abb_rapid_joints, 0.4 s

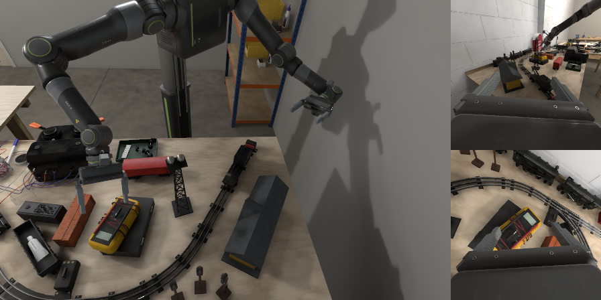R joints -32 77 95 31 -34 39, 364 -695 159, 51 -42 -75, -26 -91 34, 110. L joints 53 11 24 97 -96 68, 639 55 235, -13 -99 -7, -98 14 -14, 110. Torso joints 876. Camera 862 -781 824, -41 56 -72, 76 64 6
T_ROB_R: MoveAbsJ [-31.5,77.3,95.0,31.2,-33.7,38.9], vmax, fine, tool0;
T_ROB_R: g_MoveTo 110.0;
T_ROB_L: MoveAbsJ [53.0,10.5,23.8,96.7,-96.3,67.8], vmax, fine, tool0;
T_ROB_L: g_MoveTo 110.0;
Set_torso [875.7];

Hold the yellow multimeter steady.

T_ROB_R: MoveAbsJ [-26.5,74.9,104.9,32.7,-57.5,70.2], vmax, fine, tool0;
